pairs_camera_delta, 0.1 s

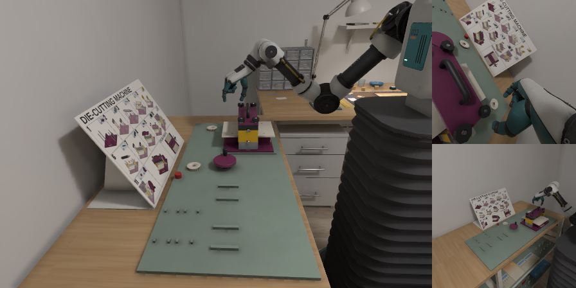R 71 -188 1058, -10 82 56, -95 9 -31, 39, tips 15 10 124, 15 83 125, 6 43 75, -10 40 66, -21 39 59. Base. Camera 455, -4 -90 -44

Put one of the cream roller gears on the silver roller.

position x=-21 y=+6 z=+11 rotation rx=+1.8 ry=-8.7 rz=-3.0 grip=-1 thumb thumb_x=+0 thumb_y=+0 thumb_z=+0 index index_x=+0 index_y=+0 index_z=+0 middle middle_x=+0 middle_y=+0 middle_z=+0 little little_x=+0 little_y=+0 little_z=+0 | base forward=+0 left=+0 turn_left=+0.0
